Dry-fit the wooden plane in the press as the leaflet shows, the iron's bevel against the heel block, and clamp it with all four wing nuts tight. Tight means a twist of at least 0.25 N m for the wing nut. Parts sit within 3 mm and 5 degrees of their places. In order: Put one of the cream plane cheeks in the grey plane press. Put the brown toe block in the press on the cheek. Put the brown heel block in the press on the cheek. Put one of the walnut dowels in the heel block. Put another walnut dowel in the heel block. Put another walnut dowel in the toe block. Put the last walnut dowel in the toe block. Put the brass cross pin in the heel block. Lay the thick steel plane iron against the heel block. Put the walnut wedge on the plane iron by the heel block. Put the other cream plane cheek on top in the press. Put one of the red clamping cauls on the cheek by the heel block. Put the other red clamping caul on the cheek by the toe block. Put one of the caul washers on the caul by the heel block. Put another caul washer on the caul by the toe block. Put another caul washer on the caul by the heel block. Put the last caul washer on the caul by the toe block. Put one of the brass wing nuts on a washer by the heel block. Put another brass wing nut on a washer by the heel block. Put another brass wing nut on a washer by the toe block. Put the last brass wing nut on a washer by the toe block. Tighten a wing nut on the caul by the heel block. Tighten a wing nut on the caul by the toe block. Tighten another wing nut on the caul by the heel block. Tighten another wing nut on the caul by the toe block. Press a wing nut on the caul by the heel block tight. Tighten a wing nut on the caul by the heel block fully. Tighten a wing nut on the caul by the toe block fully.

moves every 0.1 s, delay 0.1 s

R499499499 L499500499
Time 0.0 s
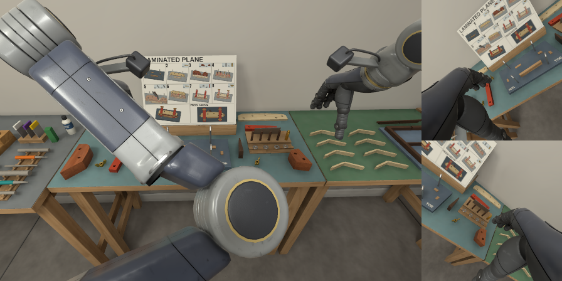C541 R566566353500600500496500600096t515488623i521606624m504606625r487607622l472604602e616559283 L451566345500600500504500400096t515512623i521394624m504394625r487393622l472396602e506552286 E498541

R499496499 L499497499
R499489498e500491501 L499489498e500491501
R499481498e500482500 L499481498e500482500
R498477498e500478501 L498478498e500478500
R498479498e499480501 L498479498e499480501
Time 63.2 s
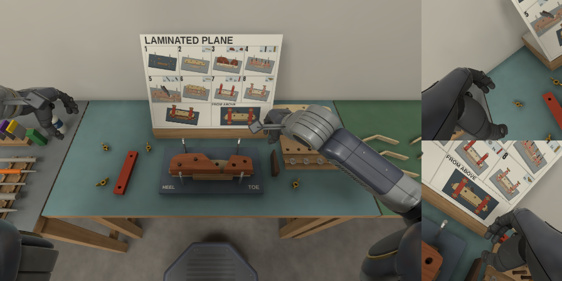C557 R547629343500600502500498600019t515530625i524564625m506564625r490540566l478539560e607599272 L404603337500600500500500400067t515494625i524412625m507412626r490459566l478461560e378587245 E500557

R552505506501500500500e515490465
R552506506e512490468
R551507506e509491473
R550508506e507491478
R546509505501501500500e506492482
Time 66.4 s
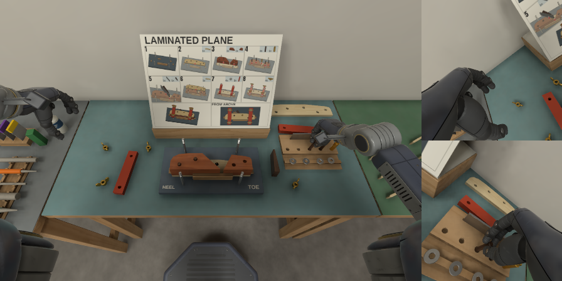C557 R589647349500600503500497600001t515540625i524555625m506557625r490540565l479539559e613596246 L404603337500600500500500400067t515494625i524412625m507412626r490459566l478461560e378587246 E500557

R499493499i499495498m500495498r500500497
R497486498t501507498r500500497l500500498e504493501
R488485495501499500500l500500498e503495501
R479487492500498500500i499496499r500500497l500500498
R469487489500497500500t501508497r500500497l501501498
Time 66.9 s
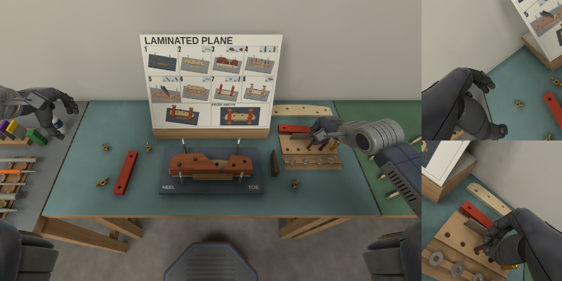C557 R585642348500600504499496600000t515541624i524554625m506557625r490540561l479539555e614594246 L404603337500600500500500400067t515494625i524412625m507412626r490459566l478461560e378587245 E500557

R462486488500496500500
R457486486500495500500r500501498l500501498
R455485485500495500500e497504513
R454485485500495500500e497503518
R454486485500495500500r499501499l500501499
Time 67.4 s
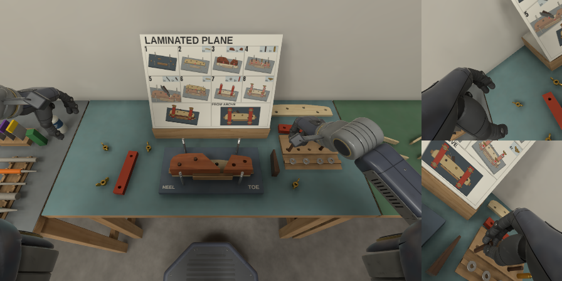C557 R563634341500600504491496599000t515541624i524554625m506557625r491541558l479540553e613597249 L404603337500600500500500400067t515494625i524412625m507412626r490459566l478461560e378587246 E500557

R454486485500495500500
R454486485500495500500
R454487484499495500500
R455488484499495500500e485506537
R456489485500495500500e482504538
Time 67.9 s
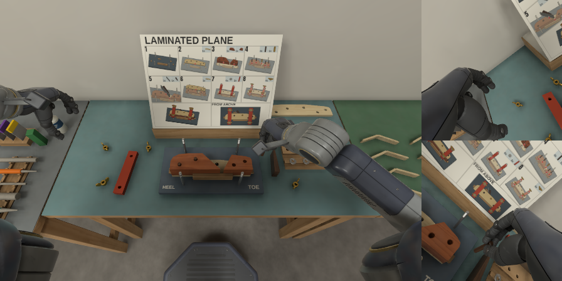C557 R537627333499600503481497598000t515541624i524554625m506557625r490542557l478541552e608602264 L404603337500600500500500400067t515494625i524412625m507412626r490459566l478461560e378587246 E500557

R459490487500496500500e479505537
R466493488500497500500e479505531
R474497490500497500500e483504522
R485504494e491504509
R495510497500499501500e498503497
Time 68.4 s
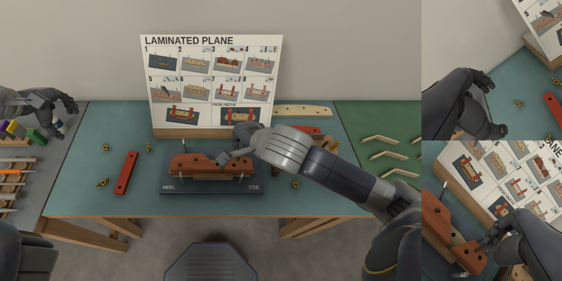C557 R519624327500600503475497597000t515541624i524554625m506557625r490542557l478541552e597604282 L405604337500600500500500400067t515494625i524412625m507412626r490459566l478461560e379587245 E500557

R500508498
hold
hold
hold
R500503499501500501500
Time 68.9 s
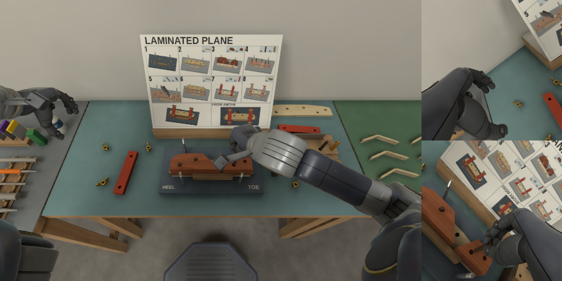C557 R518627327499600503474497597000t515541624i524554625m506557625r490542557l478541552e597605281 L405604337500600500500500400067t515494625i524412625m507412626r490459566l478461560e378587245 E500557

R499507497
R500508497500500501500
R501507498
R501507499t501507498m500494497r500501499
R500508499
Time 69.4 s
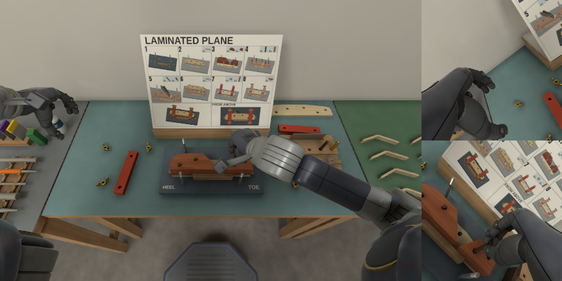C557 R517630326498600504474496596000t515541624i524554625m506557625r490542557l478541552e597606278 L405604337500600500500500400067t515494625i524412625m507412626r490459566l478461560e379587246 E500557

R500511499
R501513499
R501514499
R501514499
R501512499
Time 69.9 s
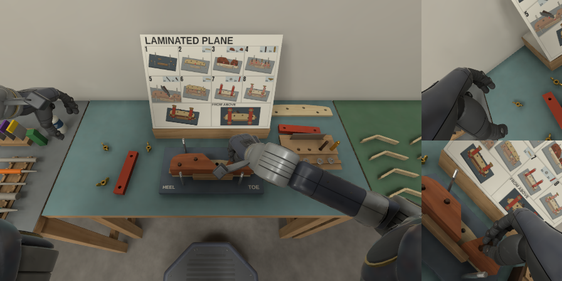C557 R517637326498600504474496596000t516540624i524554625m507556625r490542556l478541552e598607274 L405604337500600500500500400067t515494625i524412625m507412626r490459566l478461560e379587246 E500557

R501509499 L501499499
R501506499
R501504499
hold
hold
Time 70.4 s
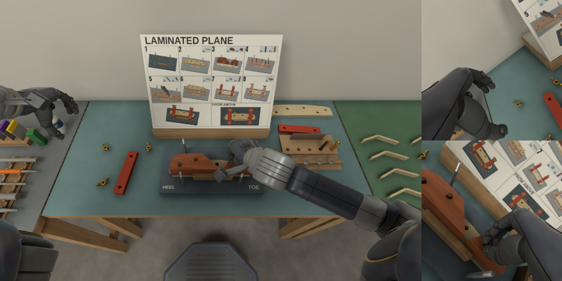C557 R517641326498600504474496596000t516540625i524554625m507556625r490542556l478541552e599608272 L405603337500600500500500400067t515494625i524412625m507412626r490459566l478461560e379587246 E500557

hold
Rt500504499i499498499m500498499
R500498499t499500500i500499500m500499500
R500497499t500498500i500502500m500502500
R501496499t500497500i500503500m500503500
R501491499t500496500i500504500m500504500
R500487500t500492500i500508500m500508500r500499502l500499502
